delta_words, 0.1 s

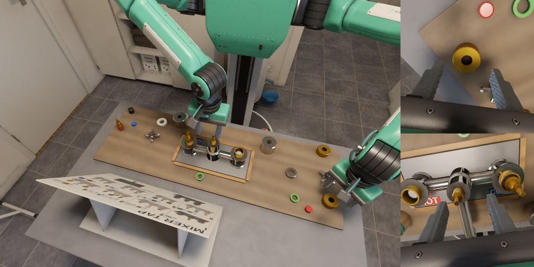R 3 575 430, 0 100 -1, -96 0 28, 52. L 381 663 249, -1 100 0, -48 0 88, 64. Base. Camera 730, -4 80 59, 100 4 0

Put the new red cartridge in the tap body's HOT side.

R left 38 up 21 away 15 tipaway 1 cw 1 L right 0 B500500500
